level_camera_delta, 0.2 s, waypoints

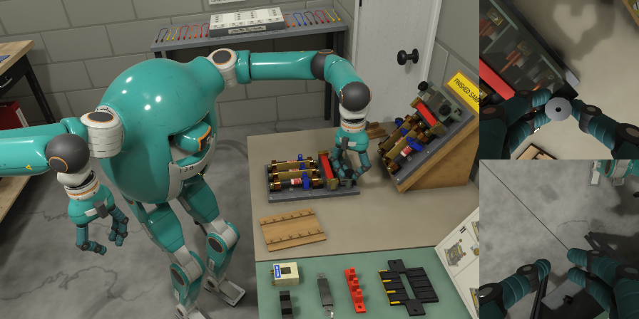R -345 600 565, 0 100 0, 63 0 78, 17, tips 0 -17 145, 12 16 146, -12 16 147. L 230 698 852, 0 100 0, 73 0 -68, 16, tips 0 18 146, 12 -16 147, -12 -14 146. Base. Camera 772, -6 59 81, 99 11 0

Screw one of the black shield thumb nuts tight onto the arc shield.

R500500501500500500499t500501500i500499500m500499500 L500501501500556500487t500500499i500500500m500500500 B500500500
